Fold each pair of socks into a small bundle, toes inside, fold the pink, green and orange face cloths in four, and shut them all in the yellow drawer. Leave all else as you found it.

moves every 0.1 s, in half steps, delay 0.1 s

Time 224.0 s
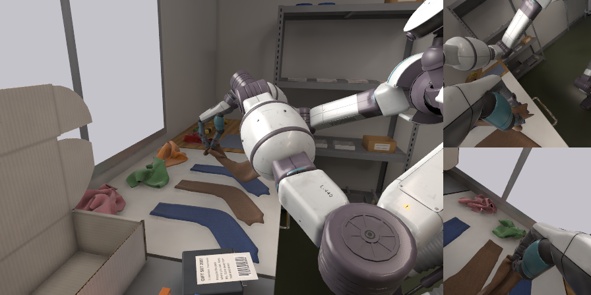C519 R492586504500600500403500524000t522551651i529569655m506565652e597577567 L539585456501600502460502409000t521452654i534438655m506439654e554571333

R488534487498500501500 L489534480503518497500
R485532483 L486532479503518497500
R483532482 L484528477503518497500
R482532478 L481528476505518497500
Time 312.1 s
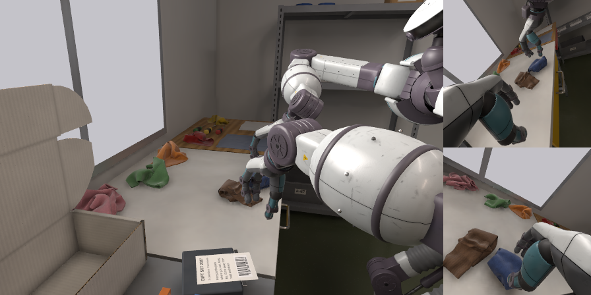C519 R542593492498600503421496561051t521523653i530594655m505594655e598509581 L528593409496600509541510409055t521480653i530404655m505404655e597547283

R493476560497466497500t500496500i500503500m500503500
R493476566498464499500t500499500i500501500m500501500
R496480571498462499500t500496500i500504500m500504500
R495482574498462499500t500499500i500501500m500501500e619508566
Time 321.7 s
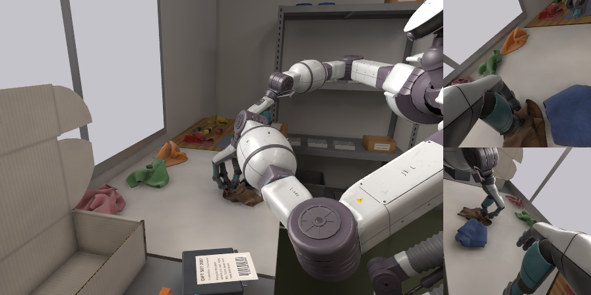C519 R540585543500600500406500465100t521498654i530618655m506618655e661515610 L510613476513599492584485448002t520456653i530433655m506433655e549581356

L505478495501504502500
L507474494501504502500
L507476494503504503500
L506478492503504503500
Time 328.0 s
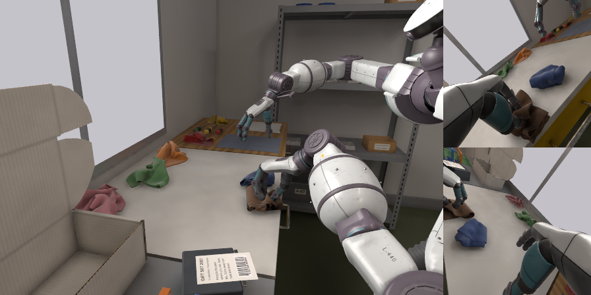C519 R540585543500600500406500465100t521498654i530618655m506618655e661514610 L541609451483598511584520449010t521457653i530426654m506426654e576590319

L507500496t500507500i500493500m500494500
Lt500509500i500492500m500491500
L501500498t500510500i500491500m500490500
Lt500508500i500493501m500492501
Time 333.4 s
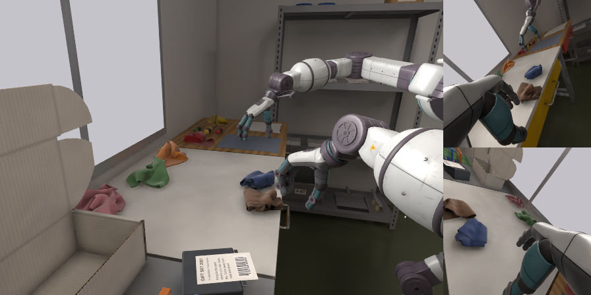C519 R541586543500600500406500465100t521498654i530618655m506618655e666511599 L555590416491599512558515420055t521480653i530404655m505404655e616555282

R494500502
B499500500
R496502501
hold
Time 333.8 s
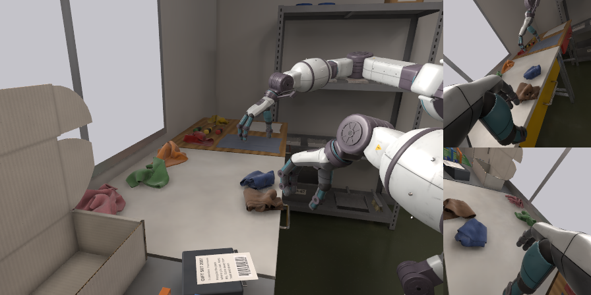C519 R540586543500600500406500465100t521498654i530618655m506618655e666511599 L556591416491599512558515420055t521480653i530404655m505404655e617555282

hold
hold
L506504500506496500500
L511512501515492502500t501499500i500501500m500501500
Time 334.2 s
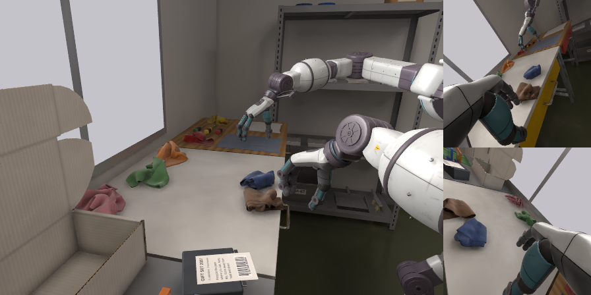C519 R540586543500600500406500465100t521498654i530618655m506618655e666511599 L556591416491599513559516421055t521480653i530404655m505404655e618555282

L517522502524486504500
L520526505528484505500t500498500i500502500m500502500
L525530508531484506500t500497500i500503500
L526532512529484509500t500499500i500502500m500502500
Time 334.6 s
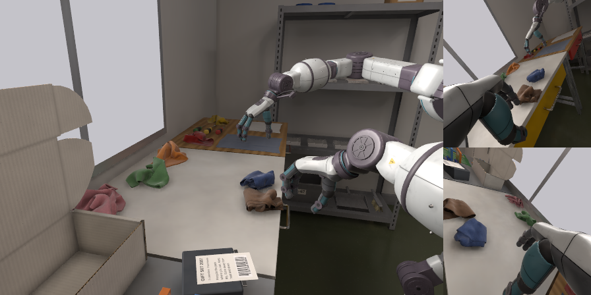C519 R540585543500600500406500465100t521498654i530618655m506618655e666511599 L560594417487595527565529429052t521479653i530406655m505405655e627553276

L525536516530484511500t500499500
L524536520528486511500t500499500e537536492
L525538522528486513500m500501500e533548501
L523538525527488516500i500501500m500501500e535564507
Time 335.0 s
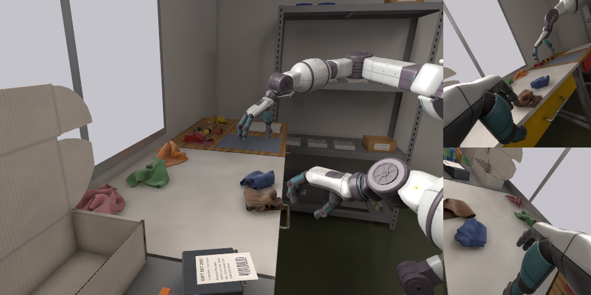C519 R540586543500600500406500465100t521498654i530618655m506618655e666511599 L564601421477587543569546444049t521477653i530407655m506407654e634559275

L522542527525490516500t500498500i500503500e543584513
L518542530523490517500t500494499i500506499m500502499e554608525
L518544535524490519500t499500500i500502500m501500500e574632538
L519546539524492520500t500497500i500503500m500502500e595650553
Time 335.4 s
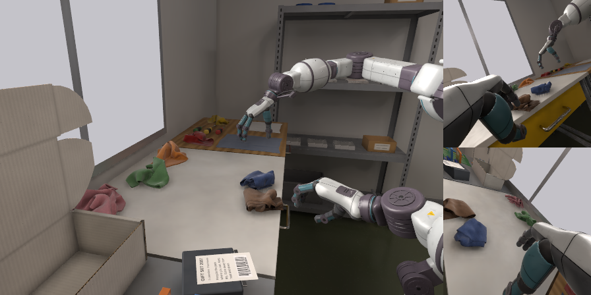C519 R540585543500600500406500465100t521498654i530618655m506618655e666511599 L568608427465575556566562458043t522473653i530411654m506409654e645579279

L517548541521492523500t500501500i500499500m500500501e607652569
L518550545519492524500t500499500i500502500e615650583
L516544543516492523500t500501500i500499500m500501500e612630588
L514538538515494519500t500500501i500501500e604608588
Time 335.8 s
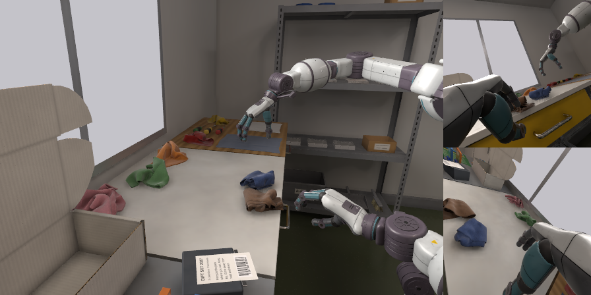C519 R540586543500600500406500465100t521498654i530618655m506618655e666511599 L572618437450559564556578472042t521474653i530412655m506409655e666607294

L511528532513494517500t500495499i500503499m500503499e601590591
L510528530510494516500t501491499i500506499m500503499e613588604
L510530528507494512500t500499500i500499500m500502500e599572600
L509528527507496511500t500499500i500500501e557544568
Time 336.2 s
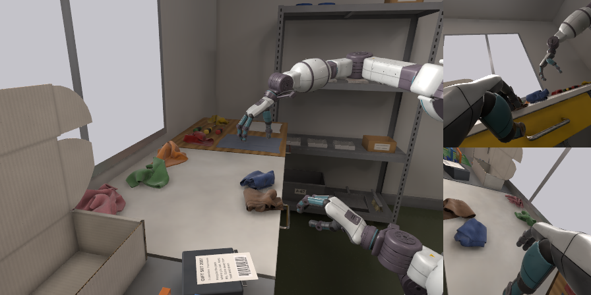C519 R540586543500600500406500465100t521498654i530618655m506618655e666511599 L573622442443549566549585480033t522468652i530416654m506412654e687624313

L507524525507496511500t499503501i500497501e499514521
L506522523507496512500i500499500e463498493
L506522523507496512500
L509526527507496512500i500501500m500501500
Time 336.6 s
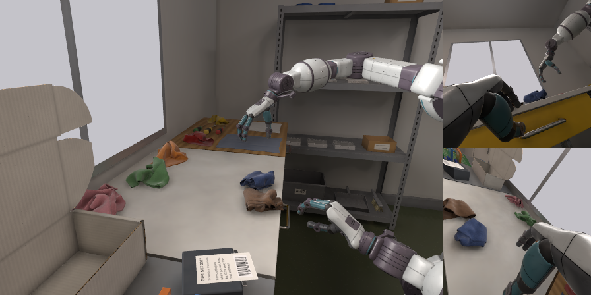C519 R540586543500600500406500465100t521498654i530618655m506618655e666511599 L574627447437541566543589486037t521471653i530413655m506412654e684626315

L512534536508496514500t500499500i500501500
L509538541509496516500t500498500m500500501
L503534541506498515500t500499500m500501500
L491528537504498514500i500501500
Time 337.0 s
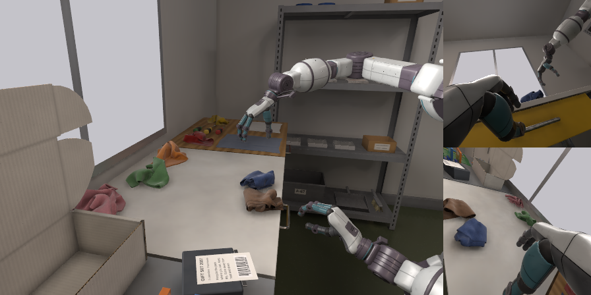C519 R541586543500600500406500465100t521498654i530618655m506618655e666511599 L576633454431530566534594492036t521470653i530414655m506413655e676629319

L482524534503500512500
L481520528503502510500m500501500
L482514519500502506500
L489508511499502502500
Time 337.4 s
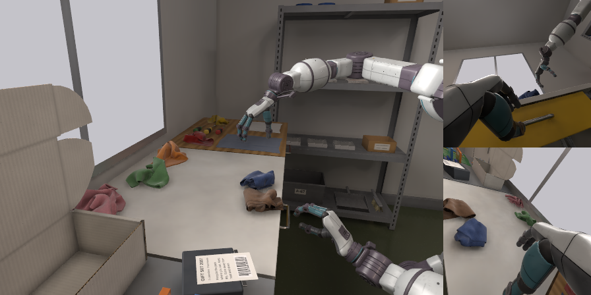C519 R540586543500600500406500465100t521498654i530618655m506618655e666511599 L573638461429523567526596494035t521470653i530415655m506414654e668631324

hold
hold
L500500500
hold
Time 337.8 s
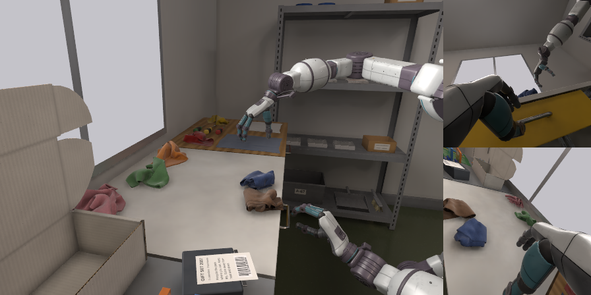C519 R540585543500600500406500465100t521498654i530618655m506618655e666511599 L572638462429523567526596494034t521470653i530415655m506414654e667631324

Lt500499500
L495502505
L490502509
L483504515e495510520
L480504518m500501500
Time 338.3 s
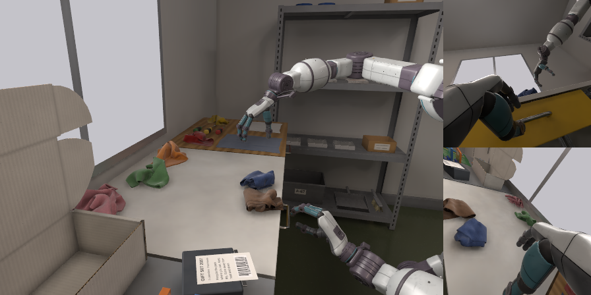C519 R540586543500600500406500465100t521498654i530618655m506618655e666511599 L570639463429523567526596494034t521469653i530415655m506414654e666632326

L477506523
L477504523
L478506520
L478504518i500501500
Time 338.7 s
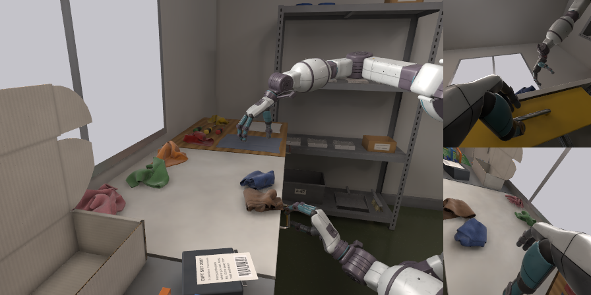C519 R540586543500600500406500465100t521498654i530618655m506618655e666511599 L566640467429523567526596494033t521469653i530415655m506415654e663634331

L484502517
L489502511
L493502506
hold
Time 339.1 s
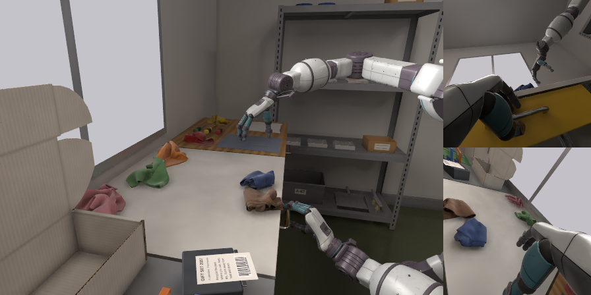C519 R540586543500600500406500465100t521498654i530618655m506618655e666511599 L563640470429523567526596494033t521469653i530416655m506416654e661635334

hold
Lt500497500i500502500m500501501
Lt500494500i500505500m500504500
Li500505500m500504500
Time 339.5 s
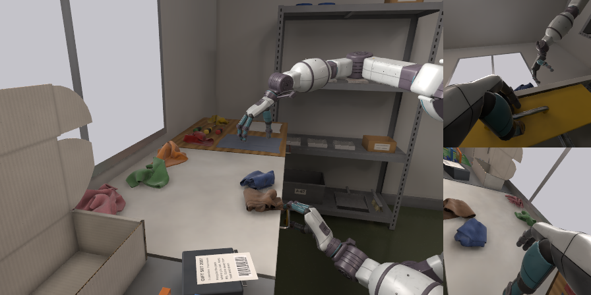C519 R540585543500600500406500465100t521498654i530618655m506618655e666511599 L563640470429523567526596494028t521466654i530418655m506418654e661635334

Lt500494498i500504499m500502499
Lt501487497i500508498m500504499
Lt499500500i500501500m500501500
Lt500504501i500502501m500503501
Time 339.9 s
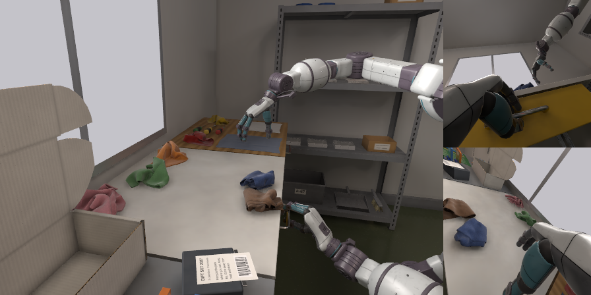C519 R540586543500600500406500465100t521498654i530618655m506618655e666511599 L563641470429523567526596493016t521460652i530425653m506422654e661635334

Li500501501m500503501
Li500503500m500504500
Lt501491498i500504499m500501499
Lt502481495i500509497m500504498
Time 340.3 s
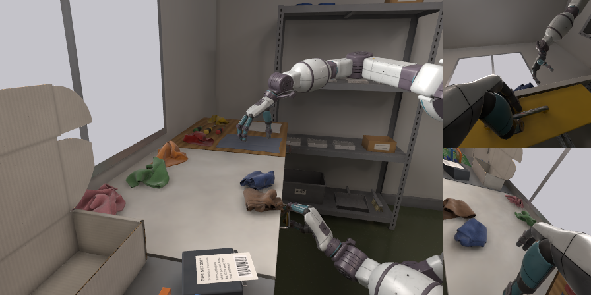C519 R540586543500600500406500465100t521498654i530618655m506618655e666511599 L563640470429523567526596494014t522461653i530428654m506425654e661635334

Lt500501500i500500501m500501500
Lt500494499i500502500m500502500
Lt501487496i500506498m500503499
Lt502482495i500509496m500504498
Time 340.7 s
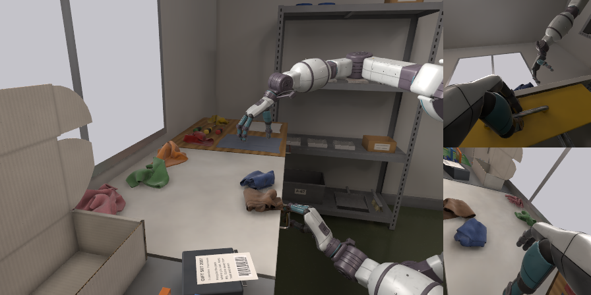C519 R540586543500600500406500465100t521498654i530618655m506618655e666511599 L563641470429524567526596493009t521459652i530432653m506428653e661635334

Li500507497m500504499
Lt501487496i499504499
Lt502485495i499506498m500502500
Lt502478492i499510496m500503499
Lt503477492
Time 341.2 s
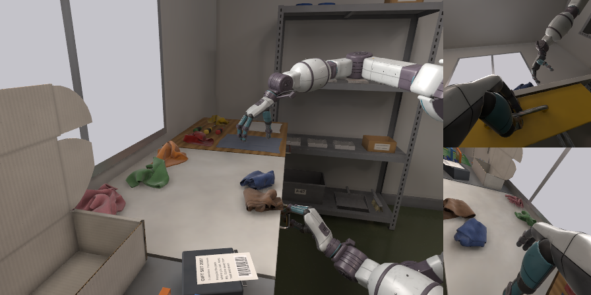C519 R540586543500600500406500465100t521498654i530618655m506618655e666511599 L563641470429523567526596494004t521457652i529434652m506432652e661635334

Lt503476492i500511496m500504499
hold
Li500512495
hold
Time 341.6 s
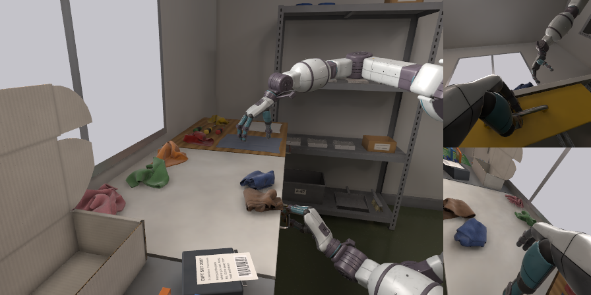C519 R540586543500600500406500465100t521498654i530618655m506618655e666511599 L563641470429523567526596494001t521457652i529434653m506437651e661635334

Lt503476491
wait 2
L508494498
L515496496
L525496493i500511495
L535496491
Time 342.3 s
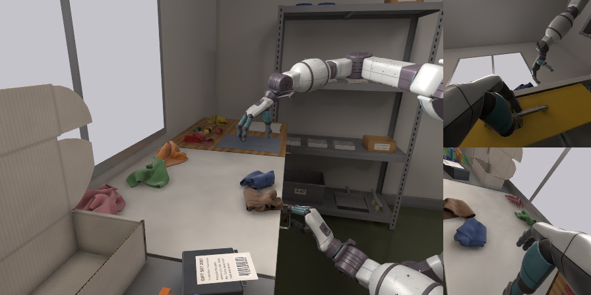C519 R540586543500600500406500465100t521498654i530618655m506618655e666511599 L564641470429523567526596494001t521457652i529434653m506437651e662635334

L541494489i500512495e531496484
L543496489e533496485
L539496490
L537496490
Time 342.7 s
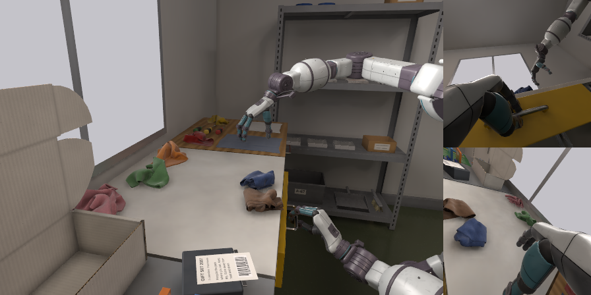C519 R540586543500600500406500465100t521498654i530618655m506618655e666511599 L571641468429523567526596494001t521457652i529434653m506437651e667635331

L535496491
L537496490
L537496490
L537496490
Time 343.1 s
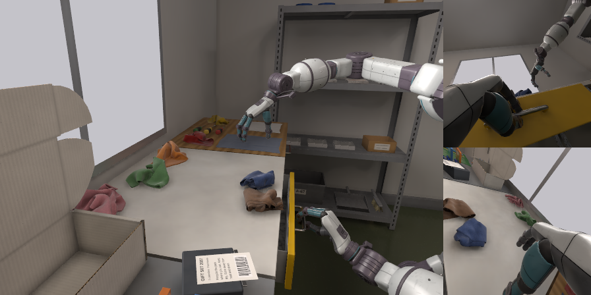C519 R540586543500600500406500465100t521498654i530618655m506618655e666511599 L578641467429523567526596494001t521457652i529434653m506437651e671634328

L529496492
L523496494
hold
hold
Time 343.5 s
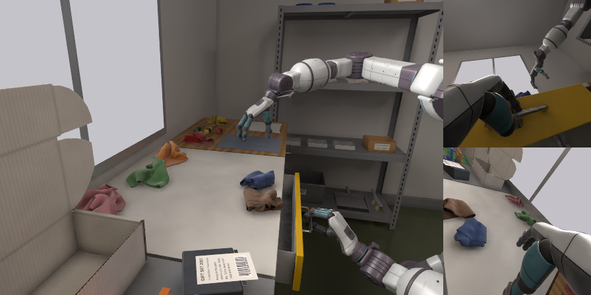C519 R540586543500600500406500465100t521498654i530618655m506618655e666511599 L582641466429523567526596494001t521457652i529434653m506437651e673633326

hold
L513496494
L525496493e522496490
L541496489e531494485
L548496487e535490482
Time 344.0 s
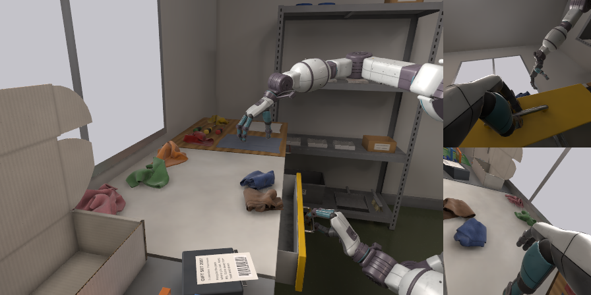C519 R540586543500600500406500465100t521498654i530618655m506618655e666511599 L586641465429523567526596494001t521457652i529434653m506437651e676632325

L554496486
L554496486
L554498486
L554498486
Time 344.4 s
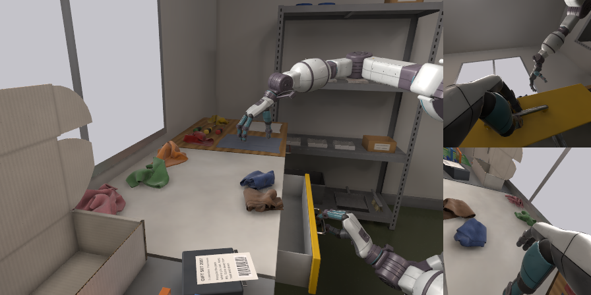C519 R540586543500600500406500465100t521498654i530618655m506618655e666511599 L596641462429523567526596494001t521457652i529434653m506437651e682630321

L554498486
L554498486e532486481
L552498486
L552498486
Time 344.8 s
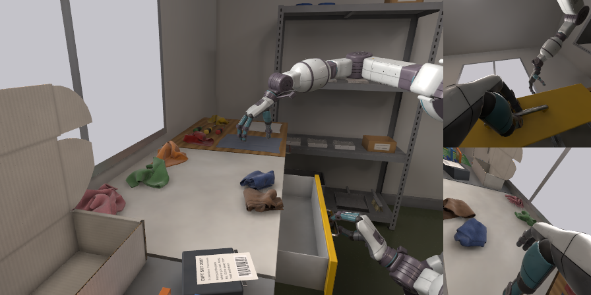C519 R540586543500600500406500465100t521498654i530618655m506618655e666511599 L604641460429523567526596494001t521456652i529434653m506437651e688627318

L552498486
L552500486
L543500489
L531498492
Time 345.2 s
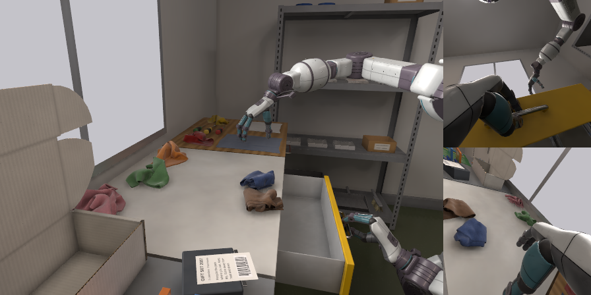C519 R540586543500600500406500465100t521498654i530618655m506618655e666511599 L614641458429523567526596494000t521456652i529434653m506437651e692625315

L515498496t502478492
L508498498
hold
hold
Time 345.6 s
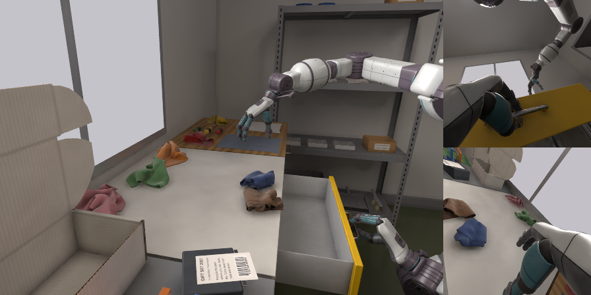C519 R540586543500600500406500465100t521498654i530618655m506618655e666511599 L617641457429523567526596494000t521456652i529434653m506437651e692624314

L508498498
L514498496e514496496
L521498494
L525498493
L527498493
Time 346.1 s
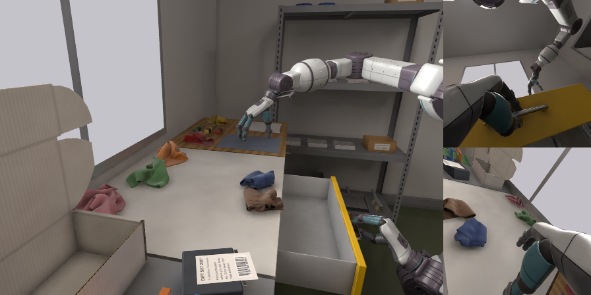C519 R540586543500600500406500465100t521498654i530618655m506618655e666511599 L620641456429523567526596494000t521456652i529434653m506437651e694623313

L527498493
L529498492
L527498493
L523498494
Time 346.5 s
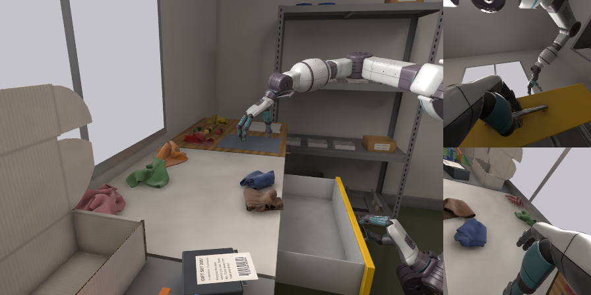C519 R540586543500600500406500465100t521498654i530618655m506618655e666511599 L625641455429523567526596494000t521456652i529434653m506437651e696622312

L515498496
L510498497
hold
hold
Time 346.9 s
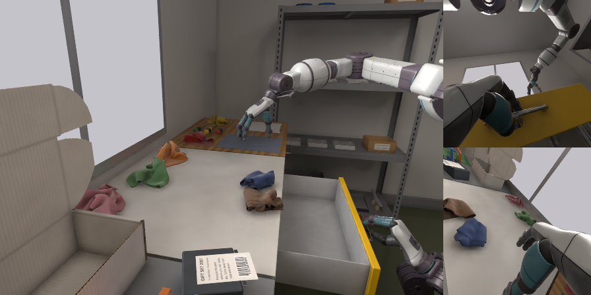C519 R540586543500600500406500465100t521498654i530618655m506618655e666511599 L626641455429523567526596494000t521456652i529434653m506437651e697621311

hold
L508498498
L512498497
L519498495
L523498494
L525498493
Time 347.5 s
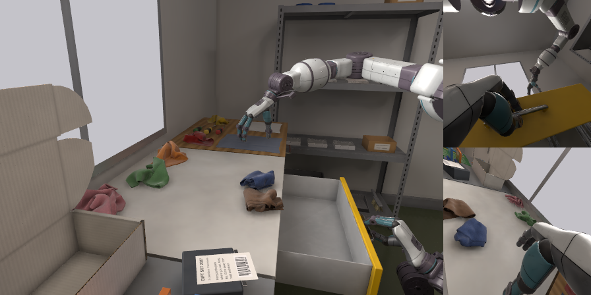C519 R540586543500600500406500465100t521498654i530618655m506618655e666511599 L629641454429523567526596494000t521456652i529433653m506437651e698620310

L525498493e519490493
L525498493
L525498493
L521498494
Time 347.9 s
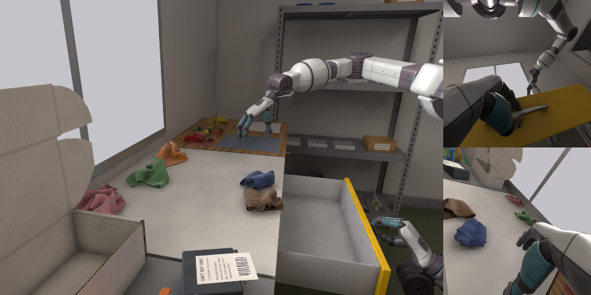C519 R540586543500600500406500465100t521498654i530618655m506618655e666511599 L634641453429523567526596494000t521456652i529433653m506437651e701619309

L515498496
hold
hold
hold
